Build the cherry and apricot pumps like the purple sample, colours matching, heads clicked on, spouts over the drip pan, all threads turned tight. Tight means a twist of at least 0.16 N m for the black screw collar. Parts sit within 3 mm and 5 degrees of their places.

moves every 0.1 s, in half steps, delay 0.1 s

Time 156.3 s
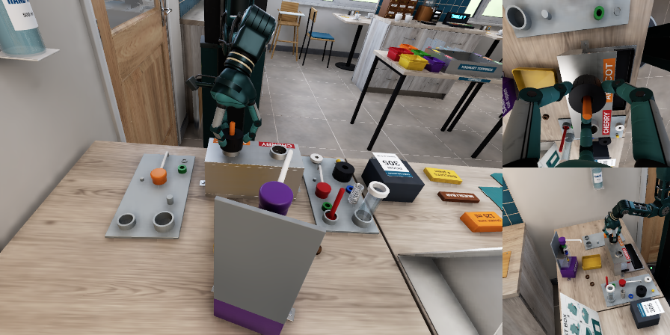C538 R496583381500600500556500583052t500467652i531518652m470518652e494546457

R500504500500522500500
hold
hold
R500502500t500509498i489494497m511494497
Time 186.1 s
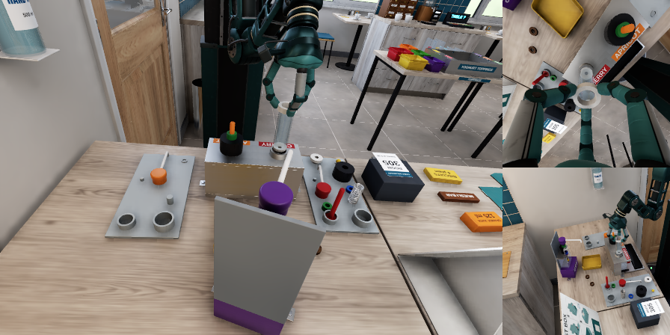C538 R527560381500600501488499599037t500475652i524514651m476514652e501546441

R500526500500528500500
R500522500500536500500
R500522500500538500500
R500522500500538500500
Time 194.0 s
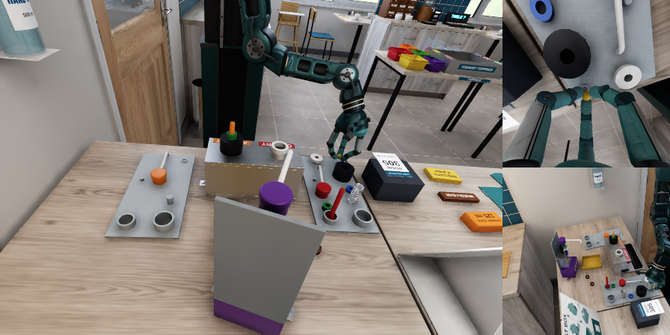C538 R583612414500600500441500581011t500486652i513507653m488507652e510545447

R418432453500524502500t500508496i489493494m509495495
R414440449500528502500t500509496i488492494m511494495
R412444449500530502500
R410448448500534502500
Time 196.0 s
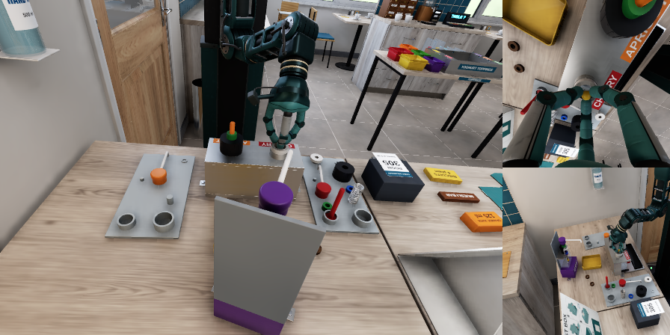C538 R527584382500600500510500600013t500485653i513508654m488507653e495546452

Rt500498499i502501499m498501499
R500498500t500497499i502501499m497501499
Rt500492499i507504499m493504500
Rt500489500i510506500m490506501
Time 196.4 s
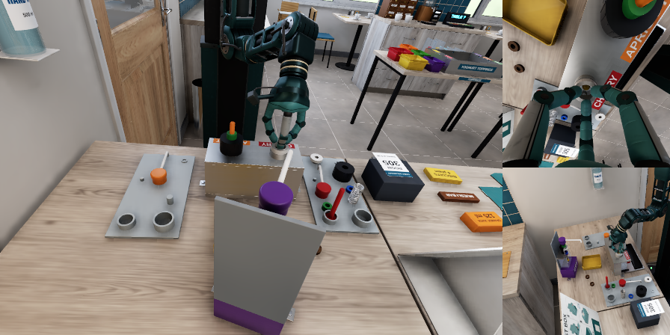C538 R527583382500600500510500600018t500482652i515509653m485508652e495546452

R508492499500498500500i508505500
R520476498500494500500m495503500
R543474491500488500500t500499500
R575488486500480500500
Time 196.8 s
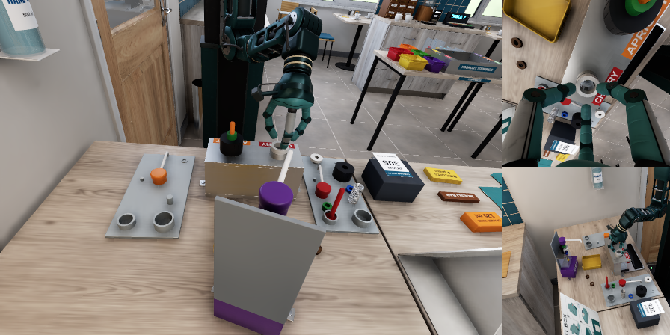C538 R530580381500600500507500600039t500472652i524514653m477514653e496546451

R597504483502474500500
R606512480500474500500
R606518480500476500500
R605522482500478498500
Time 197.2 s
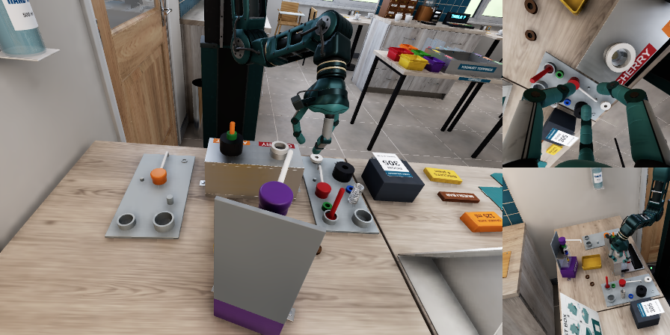C538 R549581378499600500490500599039t500472652i524514653m476514652e504545442

R601528483500480498500
R601534481500482498500
R597540481500484498500
R589548484500486498500
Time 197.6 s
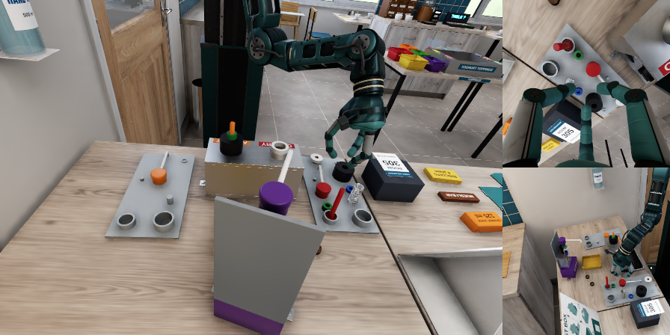C538 R573589373499600500474500597039t500472652i524514653m476514652e519541432

R569554488500490498500
R543552491
R520538496500498498500
hold
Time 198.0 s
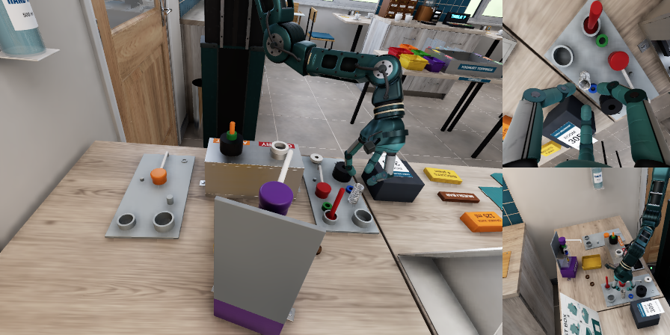C538 R583598372499600501470499595039t500472652i524514653m476514652e525538428

hold
R498500500
hold
R500510500
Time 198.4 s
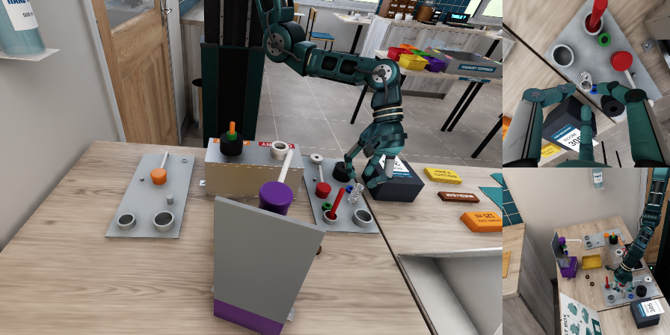C538 R584599372500600500470500595039t500472652i524514653m476514652e526537428

R500526498
R500538498
R498542500
R498534502
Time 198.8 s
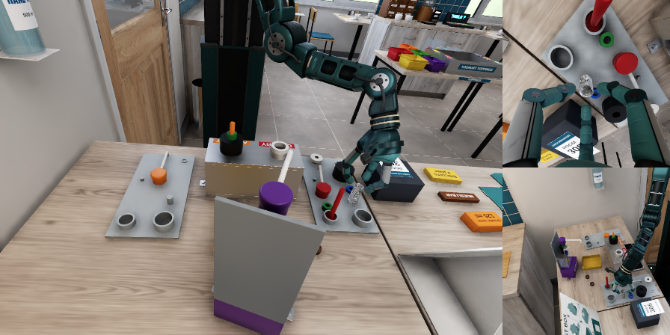C538 R584605371500600501470499595039t500472652i524514653m476514652e526537428

R500518500
hold
R500500500
hold
Rt500505500i495497500m504498500
hold
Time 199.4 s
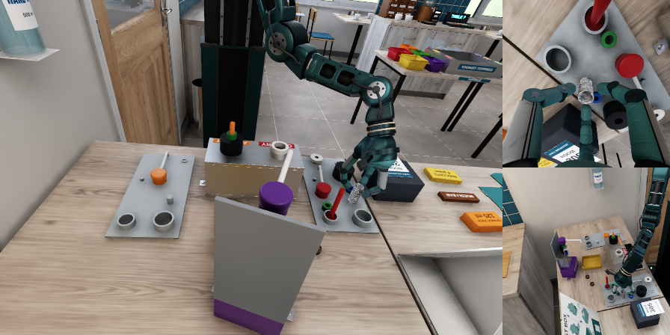C538 R583608371500600500470500595039t500472652i524514653m476514652e527537427

Rt500505500m504498500
Rt500505500i495497500m504498500
Rt500505500i495497500m504498500
Rt500505500i495497500m504498500
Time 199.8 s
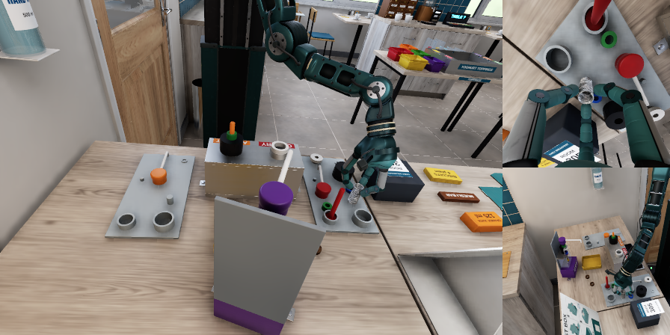C538 R583608371500600500470500595026t500479652i518511653m481511652e527537427

Rt500499500i499500500m504498500
Rt500502499i496498498m503498499
Rt500506498i492495496m506496497
Rt500506498i493496497m505497497
R500488500
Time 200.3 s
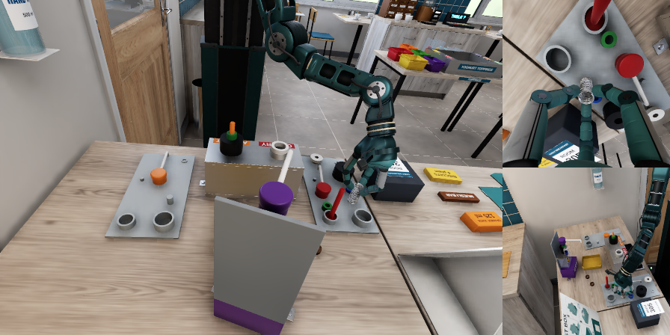C538 R583608371500600500470500595022t500481653i516509653m483510653e527537427

R500464500
R488440501498502500500
R464426506500504500500
R441424511500508500500
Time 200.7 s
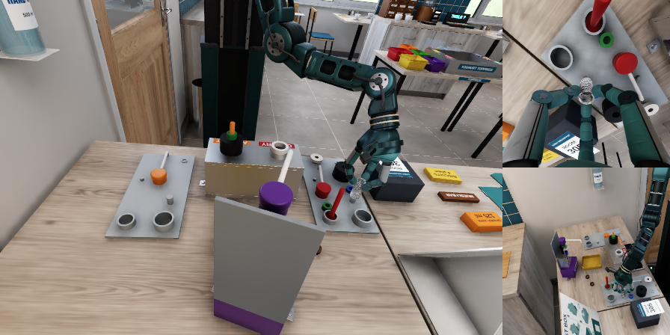C538 R583602371500600500470500595022t500481653i516509653m483510652e525538429

R425428514500510500500t500506497i492495496m506496497
R417434515500512502500m507496497
R413438516502514502500i491494495m508495496
R411442516502516502500
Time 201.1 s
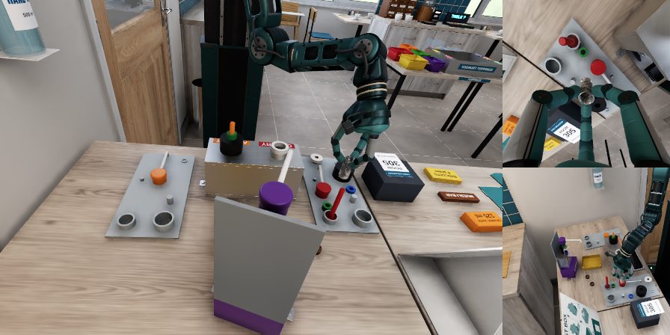C538 R567585375501600499478501597021t500481652i516509653m483510652e513543435

R409444516500518502500i492495496
R407446516500520502500i492495496m507496496
R405450516500520502500
R403456517500522502500
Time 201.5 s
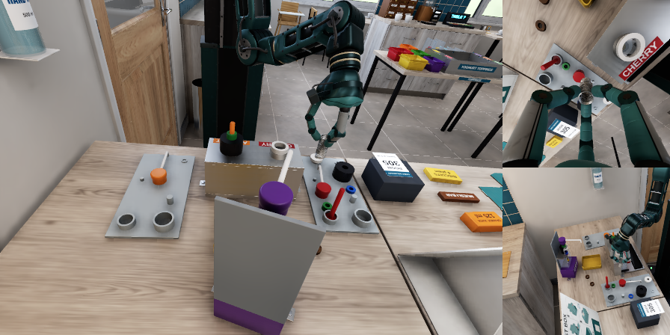C538 R550575378501600500489501599021t500481652i516509652m483510652e507545439

R403466515500526502500
R417486513502524502500
R443510510502516502500
R468520505500510502500
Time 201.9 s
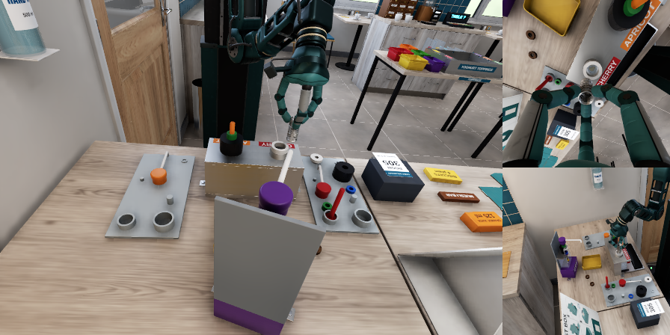C538 R531568381501600500505500600021t500481652i516509652m483510652e500546444

R488514501i493495497m506496498
Rt500504498i495496497m504497498
Ri495496497m504497498
Ri494496497m505497498
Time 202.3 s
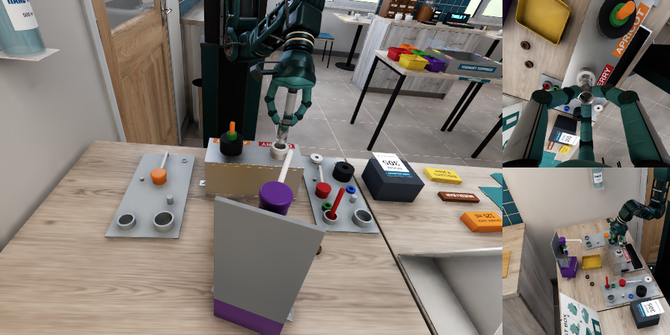C538 R527570382500600500510500600022t500481652i516509653m483510652e498546447

R500502500i494496497
R498506498
R498514498
R498524498
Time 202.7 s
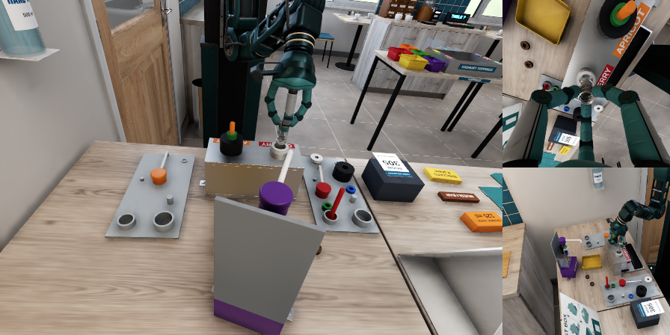C538 R527571382500600500510500600022t500481652i516509652m483510652e498546447

R500534500
R500542500
R500544502
R500540500i495496498m505496498
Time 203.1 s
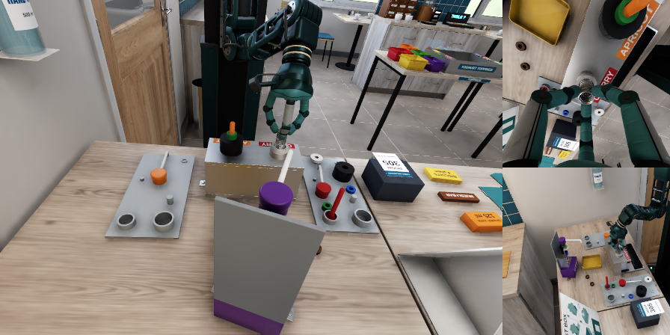C538 R527578382499600500510500600022t500481652i516509652m483510652e496546450

R500528500i495496498m505496498
Ri495495498m505496498
R500502500i494495497m504496498
Ri494495497m504496498
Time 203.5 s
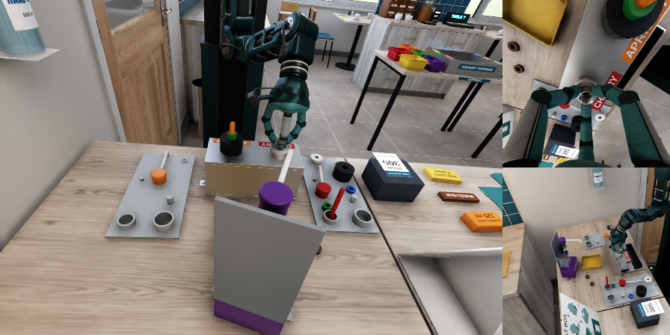C538 R527584382500600500510500600022t500481652i516510653m483510652e495546452

Ri494495497m504496498
R500500500t500502499i497498499m502498499
R500502500t500501500i500500501m501500500
Rt500499500i501501500m499500500
Rt500498500i501501500m498501500
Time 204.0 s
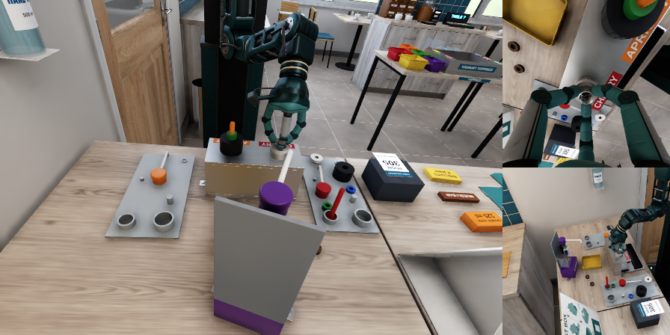C538 R527584382500600500510500600023t500480652i517510653m483510652e495546452

R500500500t500498500i502501500m498501500
Rt500497500i503502500m497501500
R500486500t500494500i508505499m495503500
R502464500t500494500i506504499m495503500
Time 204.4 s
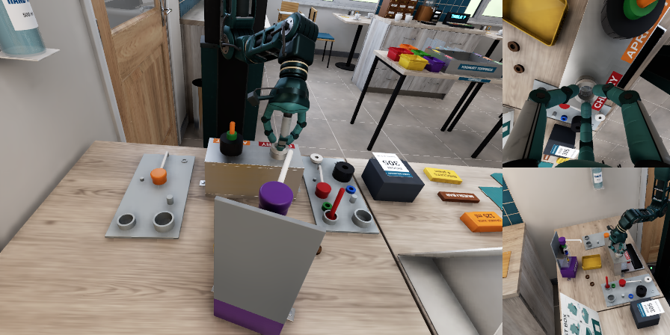C538 R527584382500600500510500600029t500477652i519511653m480512652e495546452

R524458499500492498500
R559476502500480500500
R587502501500472500500
R597526501502472500500
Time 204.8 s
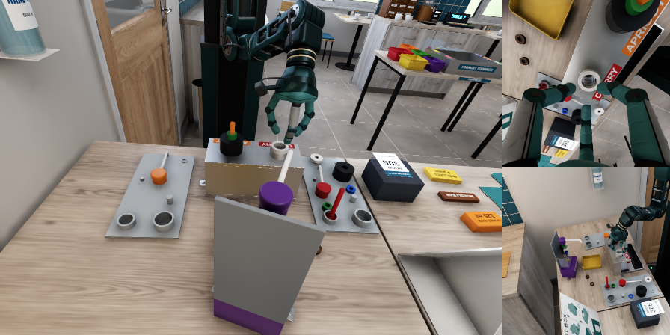C538 R532578382500600499503501600040t500472652i525514652m476514653e497546449

R599542501502474500500
R595552502500474500500
R591556502500476498500
R591558502500480498500
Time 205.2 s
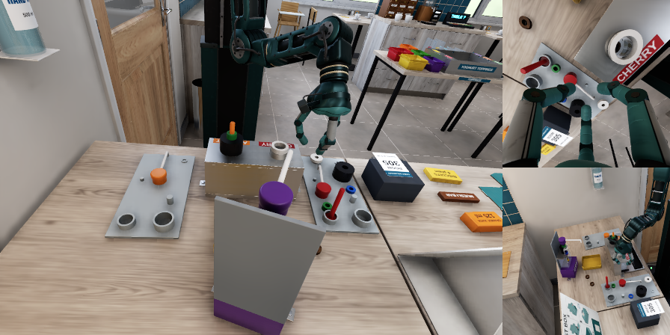C538 R554587382499600500481500598040t500472652i525514652m476514653e506545442

R589560502500482498500
R589562500500482498500
R585564501500484498500
R579564501500486498500
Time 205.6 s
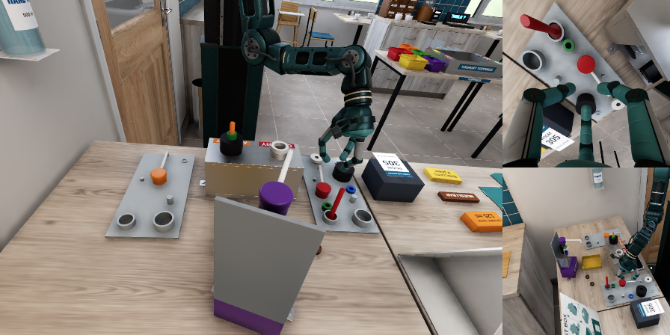C538 R571598382499600500470499595040t500472652i525514652m476514653e513544438

R564560501500490498500
R544550501500492498500
R526534499
R510516499
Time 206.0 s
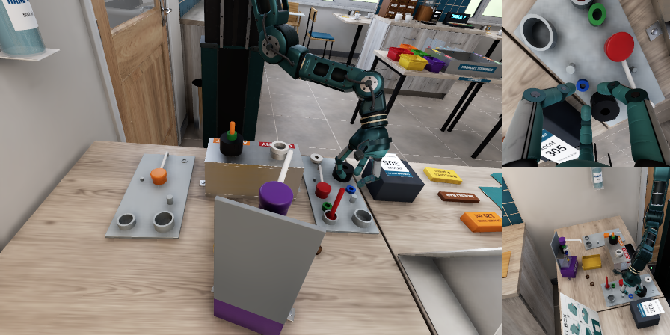C538 R584610382499600501462499593040t500472652i525514652m475514653e523540433

hold
hold
hold
hold
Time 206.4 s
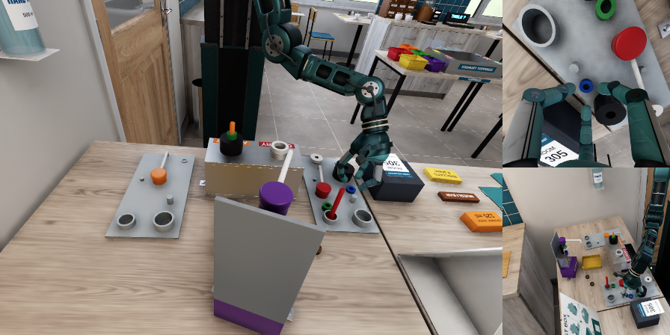C538 R586612382500600500462500592040t500472652i525514652m476514653e525539433

R498510500
R498520500
R500532500
R502536498
